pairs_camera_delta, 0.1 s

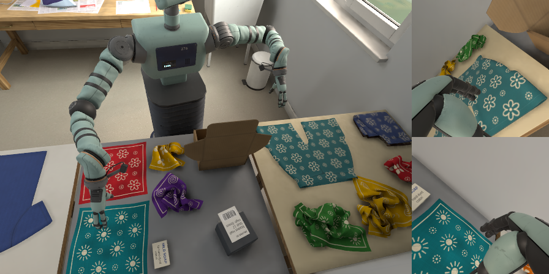R -331 248 728, -6 59 80, -1 81 -59, 81, tips 13 -10 103, 18 89 104, 3 90 105. L 341 -189 1065, -7 59 80, -34 -77 54, 81, tips 13 10 103, 18 -89 104, 3 -90 105. Base. Camera 1704, 6 -59 -80

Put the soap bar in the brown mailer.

R: position x=+0 y=+0 z=+0 rotation rx=-0.1 ry=-0.1 rz=+0.0 thumb thumb_x=+0 thumb_y=+0 thumb_z=+0 index index_x=+0 index_y=+0 index_z=+0 middle middle_x=+0 middle_y=+0 middle_z=+0 | L: position x=+0 y=+0 z=+0 rotation rx=-0.1 ry=+0.0 rz=+0.0 | base forward=+23 left=-25 turn_left=+6.1
